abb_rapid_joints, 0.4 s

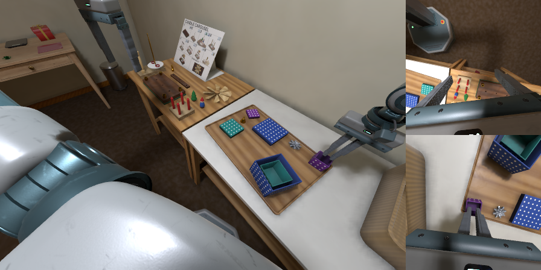R joints 101 45 -103 109 -84 83 -99, 578 -241 83, 0 0 -100, 33 94 0, 13. L joints 7 114 10 109 119 -97 22, 401 532 306, 0 0 -100, 0 100 0, 128. Torso joints 568. Base. Camera 119 39 526, 53 31 -79, 51 -86 0
T_ROB_R: MoveAbsJ [101.3,45.4,-102.6,108.6,-84.2,83.1,-98.8], vmax, fine, tool0;
T_ROB_R: g_MoveTo 13.2;
T_ROB_L: MoveAbsJ [7.3,114.3,9.8,109.2,118.9,-97.4,21.6], vmax, fine, tool0;
T_ROB_L: g_MoveTo 128.0;
Set_torso [567.7];
Set_base [0.0,0.0,0.0];

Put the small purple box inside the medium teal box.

T_ROB_R: MoveAbsJ [99.3,45.2,-103.3,108.6,-86.1,81.6,-98.5], vmax, fine, tool0;
T_ROB_R: g_MoveTo 16.2;
T_ROB_L: MoveAbsJ [7.3,114.4,9.8,109.1,118.9,-97.4,21.6], vmax, fine, tool0;
